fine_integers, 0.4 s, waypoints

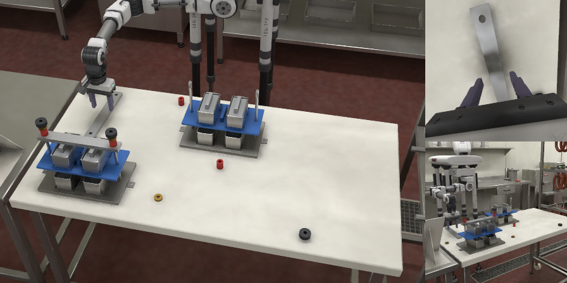R 677 -372 851, 0 0 -100, -6 -100 0, 58. Base. Camera 2085 381 2140, -70 -17 -69, -22 98 -1
67671,-37172,85057,-31402,922,7,5839,0,0,0

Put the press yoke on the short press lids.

67678,-37180,81388,-31408,923,3,5743,4,7,0
